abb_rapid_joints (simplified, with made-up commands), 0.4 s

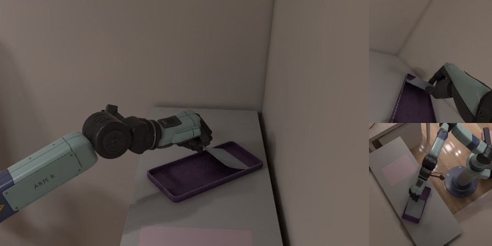R joints 19 70 109 93 -76 32 11, 452 458 1128, 11 61 -78, 23 75 62, 0, tips 15 40 125, 16 54 126, 6 43 71, -10 41 63, -21 39 57. Camera 1071 -169 1666, -64 60 -48, 67 74 2
MoveAbsJ [18.9,70.4,109.3,93.0,-76.2,32.2,11.2], v10, fine, tool0;
g_MoveTo 0.0;
Set_thumb [14.7,39.8,125.2];
Set_index [16.2,53.7,126.1];
Set_middle [6.0,43.5,70.7];
Set_ring [-9.6,40.9,62.8];
Set_little [-21.3,39.4,56.9];

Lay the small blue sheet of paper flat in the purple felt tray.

MoveAbsJ [22.7,73.7,107.3,98.6,-79.1,29.2,12.0], v150, fine, tool0;
Set_thumb [14.8,45.5,123.6];
Set_index [17.3,47.2,124.1];
Set_middle [6.0,43.5,70.6];
Set_ring [-9.7,41.0,62.7];
Set_little [-21.0,39.4,56.7];
